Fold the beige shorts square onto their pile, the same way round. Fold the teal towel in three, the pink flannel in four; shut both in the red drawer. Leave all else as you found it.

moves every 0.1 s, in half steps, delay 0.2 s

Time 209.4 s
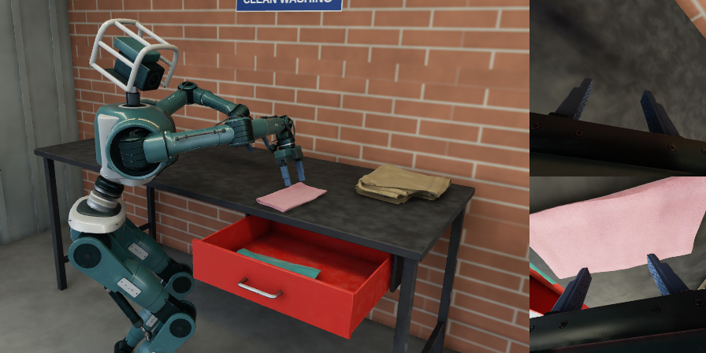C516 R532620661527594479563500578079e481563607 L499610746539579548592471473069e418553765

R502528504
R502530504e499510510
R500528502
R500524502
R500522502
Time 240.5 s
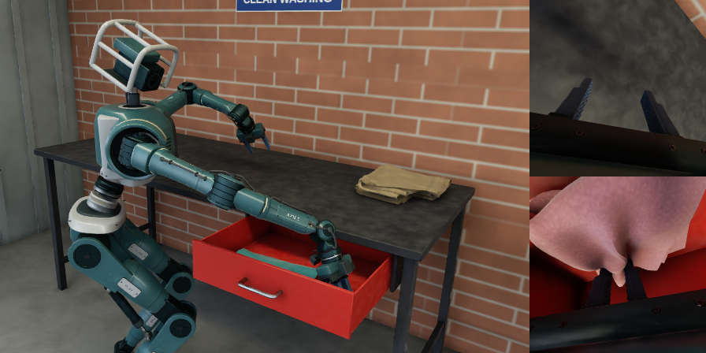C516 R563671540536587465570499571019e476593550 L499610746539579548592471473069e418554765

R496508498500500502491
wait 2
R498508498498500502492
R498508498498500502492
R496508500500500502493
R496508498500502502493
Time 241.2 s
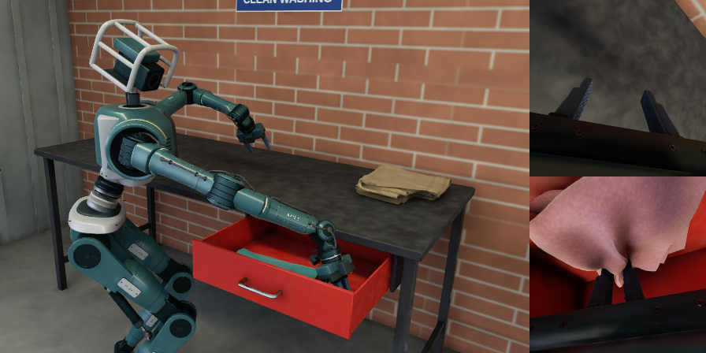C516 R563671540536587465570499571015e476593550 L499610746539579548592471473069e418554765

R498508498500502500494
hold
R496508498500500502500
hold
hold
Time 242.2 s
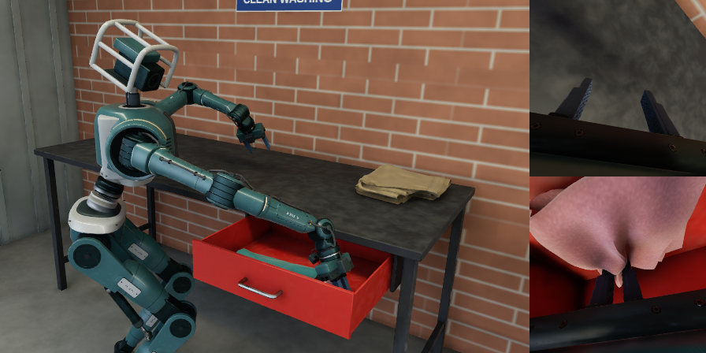C516 R563669541537586464570500572013e475592548 L499610746539579548592471473069e418554765

R497472510496502496500
R497474510496500496500
R497476510496500496500
R497480508496500498500
R499482506496500498500
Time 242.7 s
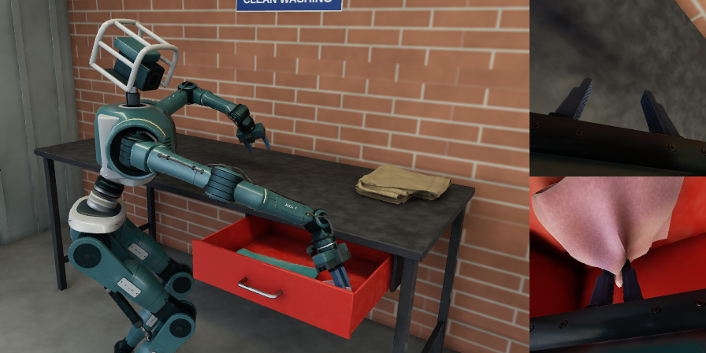C516 R562663543540583461570499571013e474586545 L499610746539579548592471473069e418554765

R500490504
hold
hold
R500488504496500498500
R497474508495498493500
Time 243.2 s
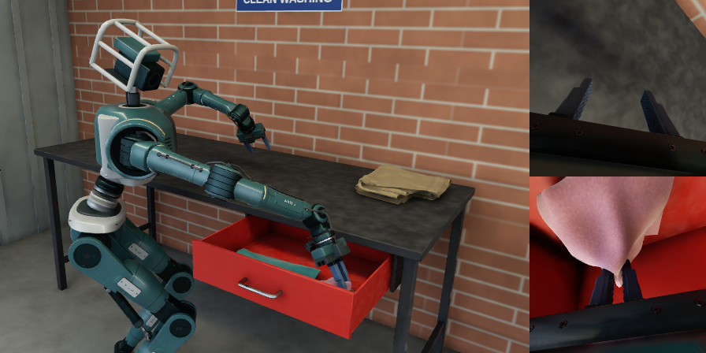C516 R562659544542581459570500571013e474584544 L499610746539579548592471473069e418554765

R495466511493496491500
R494464513491496491500
R496460516491496491500
R494458515491496491500
R492456517491496489500
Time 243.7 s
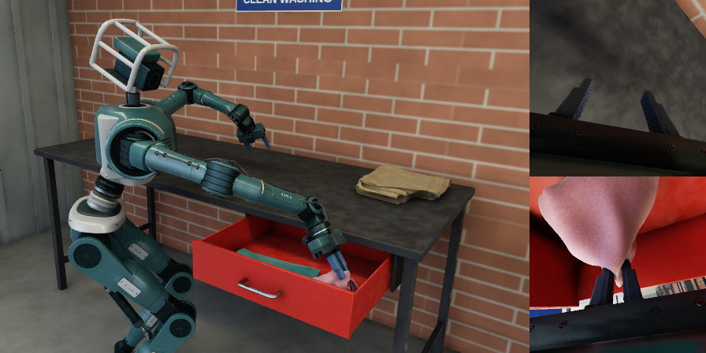C516 R561652547548575455568500573013e473581541 L499610746539579548592471473069e418554765

R492454517491494489500
R492452519491494491500
R492452521493494493500e493476489
R492454521495492493500e491476489
R490454521494490495500e491478489
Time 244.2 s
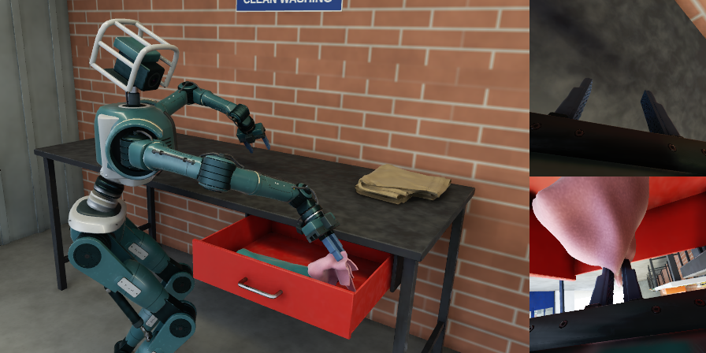C516 R558639552557567452565500576013e471576537 L499610746539579548592471473069e418554765

R490456521496492496500
R490456521496492496500
R490458521496492496500
R488460521496492496500
R490462519496492496500
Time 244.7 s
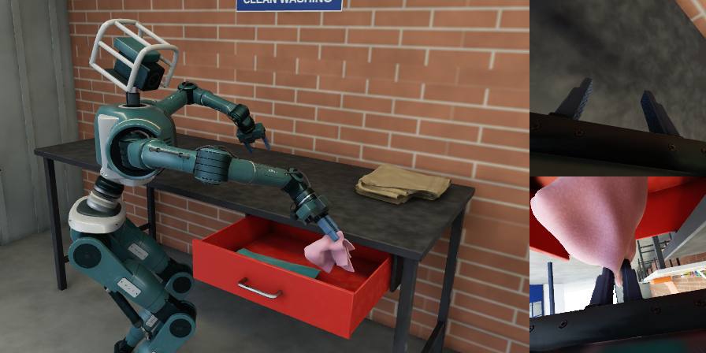C516 R555627558564562454559500581013e468571534 L499610746539579548592471473069e418554765

R490464517496492496500
R492468517496492496500
R492474515498494498500
R495486508
R498496502500498500500
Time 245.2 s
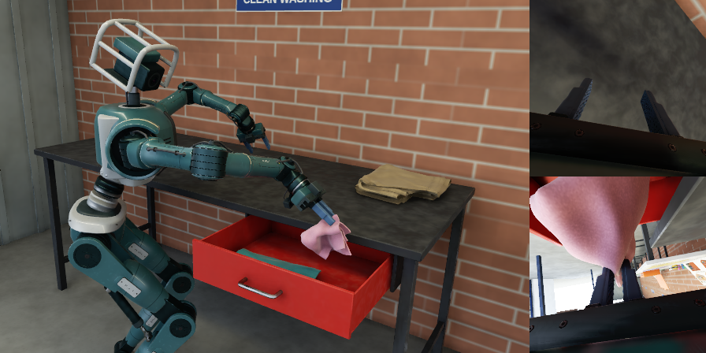C516 R553617563569558456553500585013e466568532 L499610746539579548592471473069e418554765

hold
hold
R500500500498498500500
hold
hold
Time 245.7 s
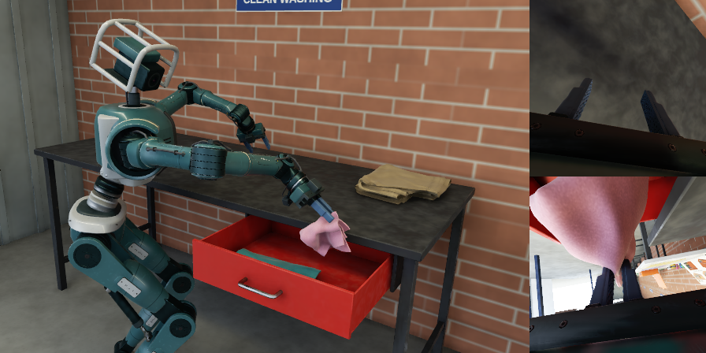C516 R552616564570557457553500585013e466567532 L499610746539579548592471473069e418554765

hold
hold
hold
hold
hold
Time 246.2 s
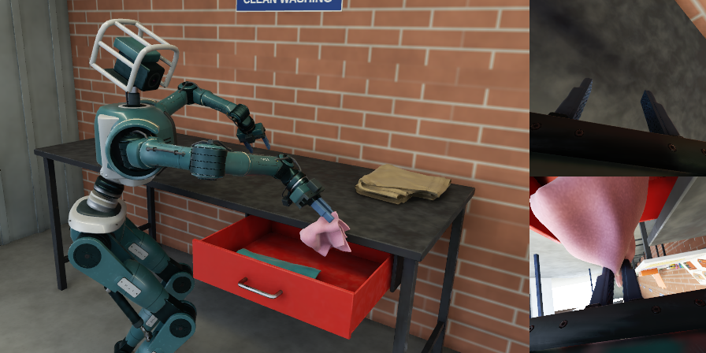C516 R552616563570557457553500585013e466567532 L499610746539579548592471473069e418554765

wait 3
R493480509500496500500
R486458519500492500500
R481446522498492498500
R483444526498492498500e492472497
R480446534498490498500
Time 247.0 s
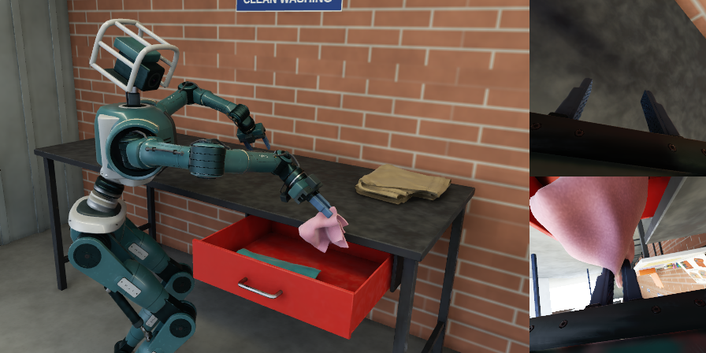C516 R551613565571557458551500586013e465566531 L499610746539579548592471473069e418554765

R478446540498488498500
R475452542498488498500
R475458548498488500500
R474462555500486500500
R475466566500484498500
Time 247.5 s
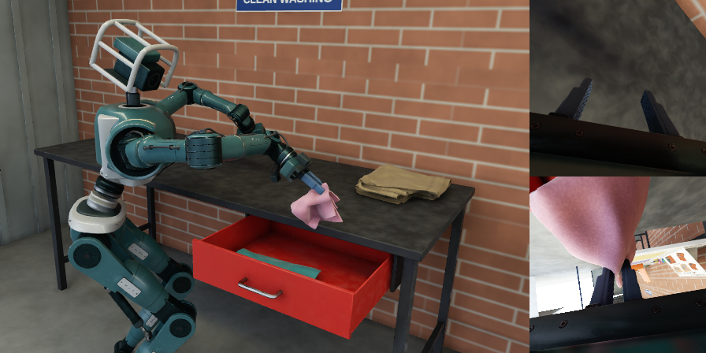C516 R545598574575555463544500590012e464560531 L499610746539579548592471473069e418554765

R474470574498482498500
R473472582500482500500
R472476586500480500500e520474538
R472482587500480500500
R470486587500480498500
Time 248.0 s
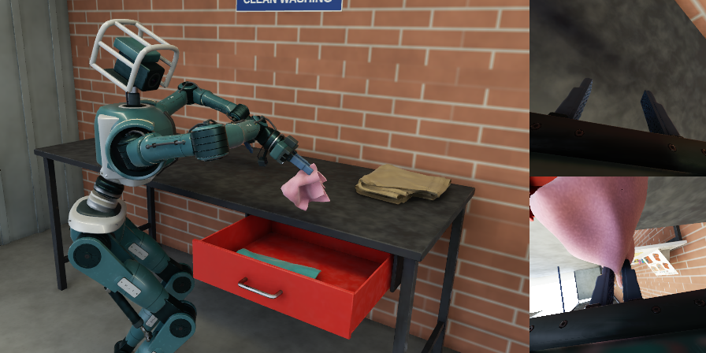C516 R537587593581554475530500595012e467555537 L499610746539579548592471473069e418554765

R470490587502482500500
R470492587506482501500
R470494587506482501500
R471496585506482501500
R472496586508484501500e516488552
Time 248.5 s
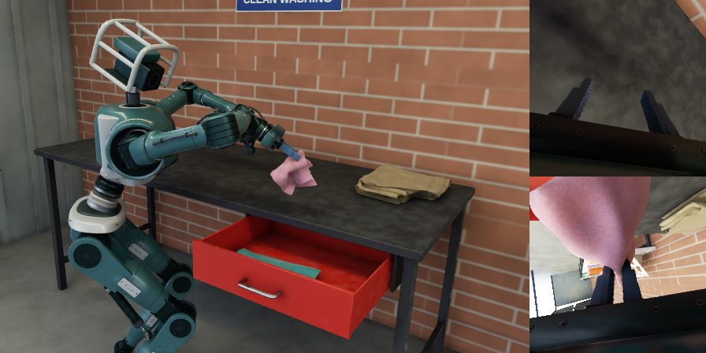C516 R529584617584554490513498599012e473550549 L499610746539579548592471473069e418554765

R472496586508484501500
R473496582506484501500
R477498580508484501500
R480500576508484501500
R482504574508486501500
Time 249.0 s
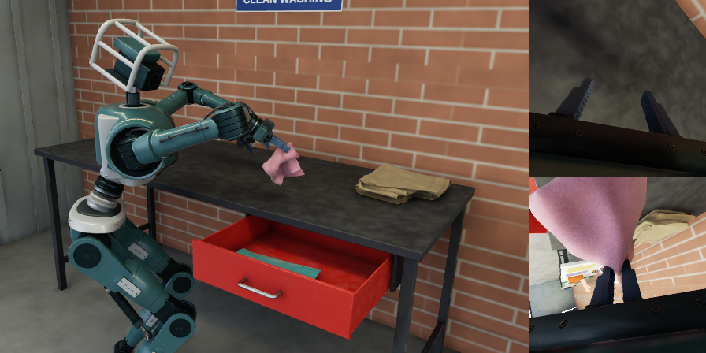C516 R521583641584554505499492600012e478548563 L499610746539579548592471473069e418554765

R484508571510488503500
R487510567510488503500
R489512561508488503500
R490512557508488501500
R491510549508490501500e503506530
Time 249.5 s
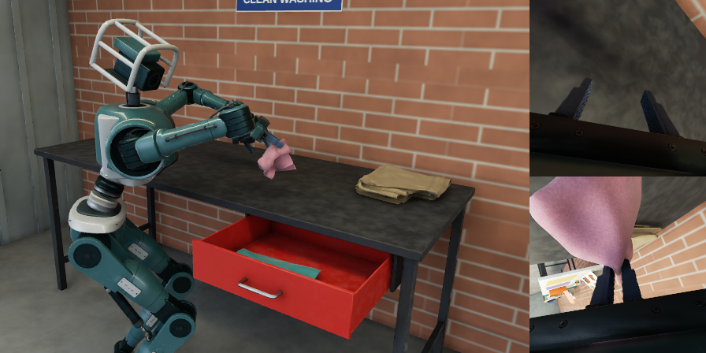C516 R517584661581555519488484598012e481550576 L499610746539579548592471473069e418554765

R495506530
hold
R500500500
hold
hold
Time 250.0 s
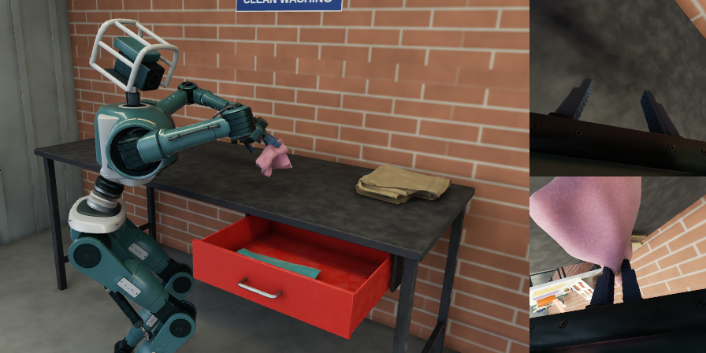C516 R515586671579555526482480596012e482551582 L499610746539579548592471473069e418553765

hold
hold
hold
hold
hold
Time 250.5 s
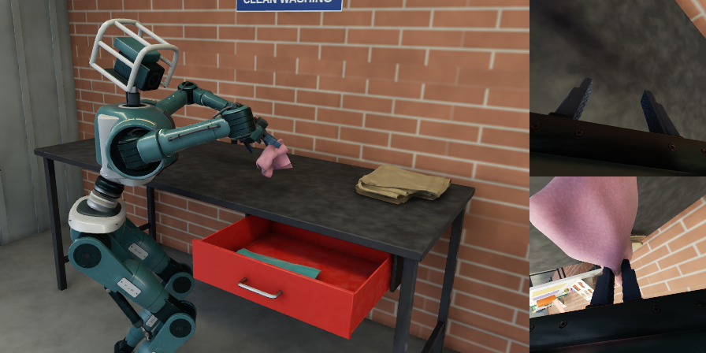C516 R515586671579555526482479596012e482551582 L499610746539579548592471473069e418553765

hold
hold
hold
hold
hold
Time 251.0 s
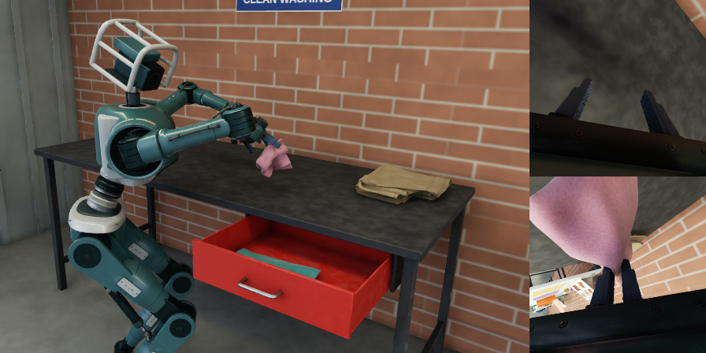C516 R515586671579555526482480596012e482551582 L499610746539579548592471473069e418554765

hold
hold
R503508494504498500500
R505516489506498503500
R506520483506498505500
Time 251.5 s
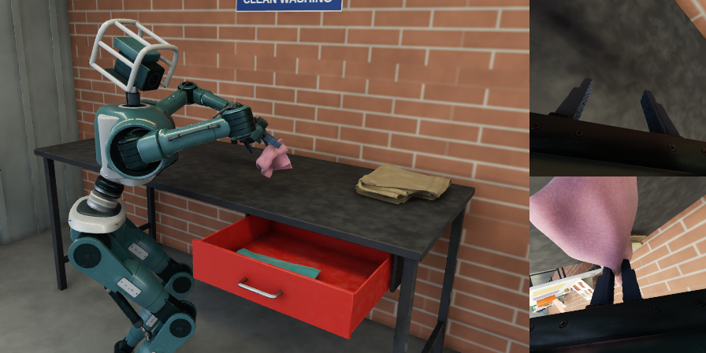C516 R515586671579555526482480596012e482551582 L499610746539579548592471473069e418553765

R506520483506500505500
R508522481508500505500
R510522479508498505500
R511522477506498505500
R511522475505498507500
